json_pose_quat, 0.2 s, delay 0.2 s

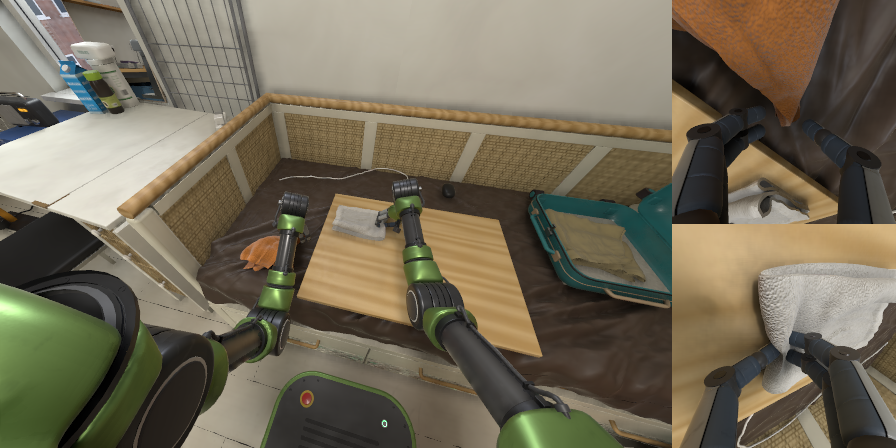R 746 -16 43, 21 47 -86, -12 88 46, 5, tips 0 -12 145, 12 11 146, -12 8 148. L 622 285 36, 7 -8 -99, 75 67 0, 40, tips 0 29 145, 12 -28 147, -12 -28 147. Base. Head 14 48. Camera 110 20 719, 65 16 -74, 24 -97 0
{"right": {"position": [0.746, -0.016, 0.043], "rotation": [0.119, -0.034, 0.963, 0.241], "gripper": 0.005, "thumb": [0.000, -0.012, 0.145], "index": [0.012, 0.011, 0.146], "middle": [-0.012, 0.008, 0.148]}, "left": {"position": [0.622, 0.285, 0.036], "rotation": [0.050, 0.408, 0.911, -0.023], "gripper": 0.040, "thumb": [0.000, 0.029, 0.145], "index": [0.012, -0.028, 0.147], "middle": [-0.012, -0.028, 0.147]}, "base": [0.000, 0.000, 0.000], "head": [0.243, 0.836]}

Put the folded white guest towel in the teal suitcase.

{"right": {"position": [0.746, -0.016, 0.042], "rotation": [0.119, -0.033, 0.963, 0.240], "gripper": 0.000, "thumb": [0.000, 0.015, 0.129], "index": [0.012, -0.012, 0.135], "middle": [-0.012, -0.018, 0.133]}, "left": {"position": [0.622, 0.283, 0.023], "rotation": [0.050, 0.404, 0.913, -0.023], "middle": [-0.012, -0.028, 0.146]}, "head": [0.241, 0.837]}
